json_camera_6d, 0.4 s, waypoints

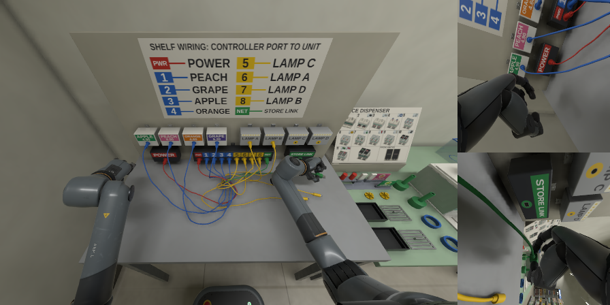R 409 104 689, 72 64 28, 50 -75 44, 3, tips 16 32 107, 25 58 110, 6 45 63, -14 42 56. L -414 96 589, -52 39 76, -23 79 -56, 16, tips 17 -24 108, 26 -68 109, 6 -44 75, -13 -40 66. Base. Camera 621, 0 -71 -70
{"right": {"position": [0.409, 0.104, 0.689], "rotation": [-0.490, 0.175, 0.854, 0.498, -0.747, 0.439], "gripper": 0.003, "thumb": [0.016, 0.032, 0.107], "index": [0.025, 0.058, 0.110], "middle": [0.006, 0.045, 0.063], "ring": [-0.014, 0.042, 0.056]}, "left": {"position": [-0.414, 0.096, 0.589], "rotation": [0.820, 0.469, 0.329, -0.229, 0.795, -0.562], "gripper": 0.016, "thumb": [0.017, -0.024, 0.108], "index": [0.026, -0.068, 0.109], "middle": [0.006, -0.044, 0.075], "ring": [-0.013, -0.040, 0.066]}, "base": [0.000, 0.000, 0.000]}

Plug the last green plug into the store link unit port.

{"right": {"position": [0.403, 0.082, 0.672], "rotation": [-0.674, 0.304, 0.673, 0.307, -0.713, 0.630], "gripper": 0.000, "thumb": [0.020, 0.048, 0.099], "index": [0.024, 0.042, 0.099], "middle": [0.006, 0.045, 0.063], "ring": [-0.013, 0.042, 0.057]}, "left": {"position": [-0.414, 0.097, 0.588], "rotation": [0.817, 0.472, 0.331, -0.232, 0.795, -0.560], "gripper": 0.016, "thumb": [0.017, -0.023, 0.108], "index": [0.026, -0.068, 0.109], "middle": [0.006, -0.044, 0.074], "ring": [-0.013, -0.041, 0.065]}, "base": [0.000, 0.000, 0.001]}
